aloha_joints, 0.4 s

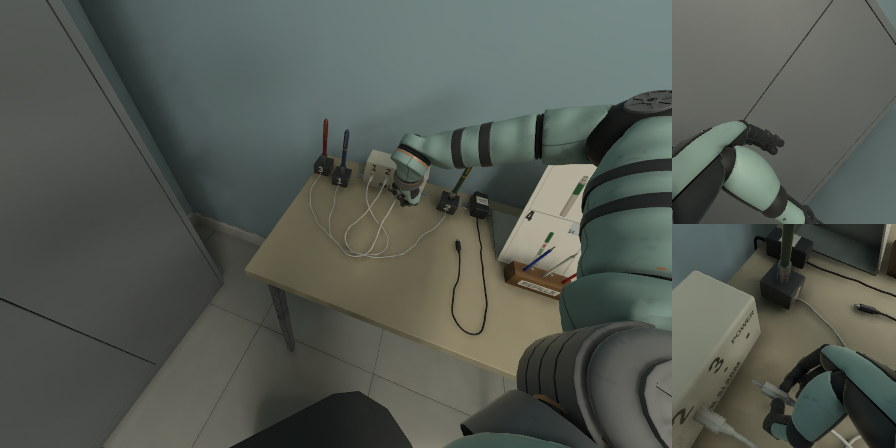R joints 104 81 -115 101 -119 72 -5, 545 -417 857, 65 7 -76, -60 -56 -57, 3, tips 15 27 91, 16 48 91, 5 37 55. L joints 41 118 22 135 -141 82 -40, 434 257 1338, 86 -50 -7, -51 -86 -4, 81, tips 13 10 103, 18 -89 104, 3 -89 105. Torso joints 192. Base. Head -24 39. Camera 169 -35 1307, 57 -31 -76, -40 -91 8
[0.707, 2.066, 0.376, 2.361, -2.460, 1.430, -0.693, 1.00, 0.013, 0.010, 0.103, 0.018, -0.089, 0.104, 0.003, -0.089, 0.105, 1.807, 1.422, -2.005, 1.756, -2.075, 1.249, -0.095, 0.03, 0.015, 0.027, 0.091, 0.016, 0.048, 0.091, 0.005, 0.037, 0.055, 0.192, 0.000, 0.000, 0.000, -0.416, 0.686]

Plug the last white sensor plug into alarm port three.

[0.705, 2.067, 0.377, 2.360, -2.459, 1.429, -0.691, 1.00, 0.013, 0.010, 0.103, 0.018, -0.089, 0.104, 0.003, -0.089, 0.105, 1.797, 1.411, -1.999, 1.704, -2.051, 1.233, -0.145, 0.00, 0.015, 0.030, 0.090, 0.016, 0.046, 0.090, 0.005, 0.037, 0.055, 0.192, 0.000, 0.000, 0.000, -0.415, 0.686]
